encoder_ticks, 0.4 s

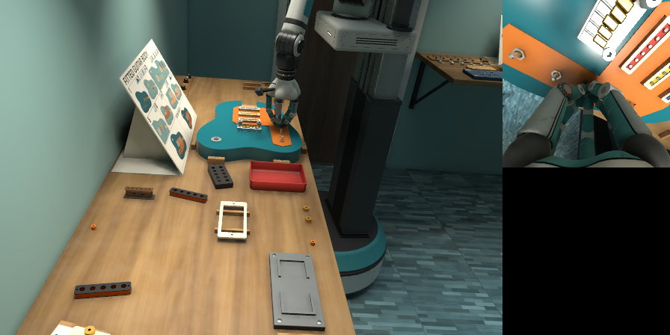R joints -52 45 112 0 23 167, 351 370 61, 0 0 -100, -42 -91 0, 2, tips 0 -10 147, 8 -5 146, 8 4 146, -1 8 144, -11 2 147. Torso joints 830. Base. Camera 600 1634 600, -11 -87 -49, -99 9 7
1459,2558,3326,2044,2308,3945,2,0,-10,147,8,-5,146,8,4,146,-1,8,144,-11,2,147,830,0,0,2048

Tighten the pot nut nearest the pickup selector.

1459,2554,3327,2045,2311,3922,1,0,-11,147,8,-6,146,9,4,147,-2,9,144,-11,2,147,830,0,0,2048
